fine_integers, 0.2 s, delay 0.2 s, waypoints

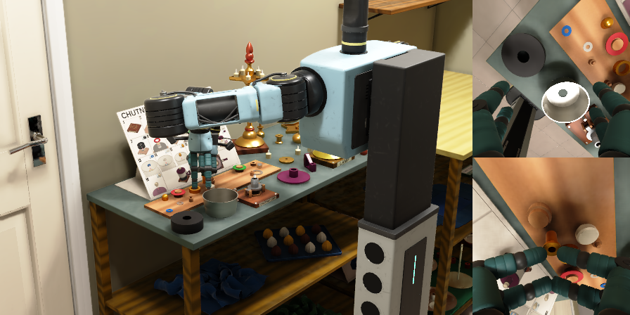R 551 74 45, 11 27 -96, -92 39 0, 9, tips 19 -12 109, 19 13 110, -19 6 107, -19 -6 107. L 403 200 129, 0 0 -100, 74 -68 0, 101, tips 18 59 131, 19 -59 131, -19 -59 131, -19 59 131. Base. Camera -919 1446 887, 64 -67 -36, -73 -69 -1
55142,7387,4507,-15929,24025,2428,903,1860,-1174,10938,1857,1349,10999,-1857,626,10697,-1857,-574,10718,40311,20016,12857,28740,12643,67,10119,1830,5857,13113,1857,-5882,13124,-1857,-5912,13091,-1857,5920,13089,0,0,0

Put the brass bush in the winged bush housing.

44202,3830,12343,-16128,23902,2369,0,1860,-674,10605,1857,566,10492,-1857,329,10482,-1857,-270,10495,40298,20039,12858,28742,12639,-26,10172,1836,5879,13107,1857,-5920,13114,-1857,-5863,13085,-1857,5871,13082,-21,-31,-1
